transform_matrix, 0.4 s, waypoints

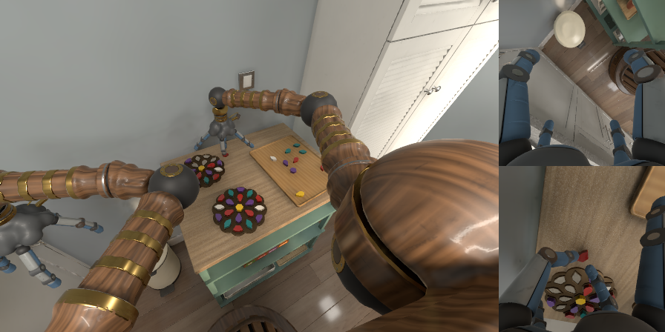R 819 -338 46, 0 0 -100, -87 48 0, 25, tips 0 -22 179, 143 0 160, 0 23 179, -143 0 160. L 604 328 120, 0 0 -100, 0 -100 0, 195, tips 0 110 179, 110 0 179, 0 -110 179, -110 0 179. Base. Head -32 46. Camera 107 -45 709, 59 -37 -72, -53 -85 0
right matrix: -0.485 -0.875 -0.002 0.819 -0.875 0.485 0.004 -0.338 -0.002 0.004 -1.000 0.046; gripper: 0.025; thumb: 0.000 -0.022 0.179; index: 0.143 0.000 0.160; middle: 0.000 0.023 0.179; ring: -0.143 0.000 0.160
left matrix: 1.000 0.000 -0.002 0.604 0.000 -1.000 0.002 0.328 -0.002 -0.002 -1.000 0.120; gripper: 0.195; thumb: 0.000 0.110 0.179; index: 0.110 0.000 0.179; middle: 0.000 -0.110 0.179; ring: -0.110 0.000 0.179
base: 0.000 0.000 0.000
head: -0.557 0.802

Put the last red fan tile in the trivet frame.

right matrix: -0.490 -0.871 -0.002 0.817 -0.871 0.490 0.003 -0.337 -0.002 0.003 -1.000 0.039; index: 0.147 0.000 0.157; middle: 0.000 0.022 0.179; ring: -0.146 0.000 0.157
left matrix: 1.000 0.000 -0.002 0.604 0.000 -1.000 0.002 0.328 -0.002 -0.002 -1.000 0.119
